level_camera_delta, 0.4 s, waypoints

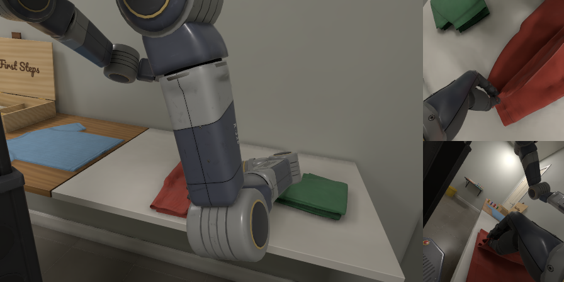R -21 394 616, -54 83 14, -80 -56 22, 0, tips 13 38 124, 22 48 125, 3 50 127, -13 47 121, -27 49 109. L 12 410 896, -54 83 15, -80 -56 23, 0, tips 17 -39 125, 22 -53 126, 8 -52 126, -13 -47 121, -27 -49 109. Base. Camera 462, 3 37 93, 100 -7 0

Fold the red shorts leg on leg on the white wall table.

R522519496500500500500t508537480i496478489m502487492r500499501l500500500 L512508497500500500500t503458477i497523489m497511494r500499501l500500500 B500500500
